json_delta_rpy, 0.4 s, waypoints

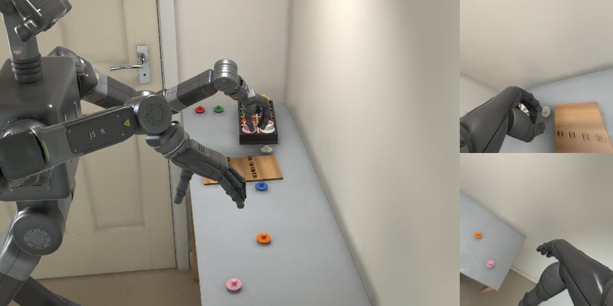R 383 -327 339, 0 0 -100, 100 0 0, 96, tips 15 -12 123, 21 106 124, 4 106 125, -13 107 122, -28 104 102. L 552 318 124, 0 1 -100, -85 -52 -1, 19, tips 15 -30 125, 23 -64 126, 6 -64 126, -10 -40 66, -22 -39 60. Base. Camera 360 -1267 1030, 6 84 -53, 100 -7 -1

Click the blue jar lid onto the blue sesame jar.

{"right": {"position": {"x": 0.3, "y": -0.3, "z": -0.2}}, "left": {"position": {"x": -0.5, "y": -128.0, "z": -14.1}, "rotation": {"roll": -0.4, "pitch": 0.0, "yaw": -4.3}, "thumb": {"thumb_x": 0.1, "thumb_y": 0.2, "thumb_z": 0.0}, "index": {"index_x": 0.0, "index_y": 0.1, "index_z": 0.0}, "middle": {"middle_x": 0.0, "middle_y": 0.7, "middle_z": 0.0}, "ring": {"ring_x": 0.0, "ring_y": 0.4, "ring_z": 0.4}, "little": {"little_x": 0.4, "little_y": -0.1, "little_z": -0.8}}, "base": {"forward": 0.0, "left": -0.1, "turn_left": 0.0}}
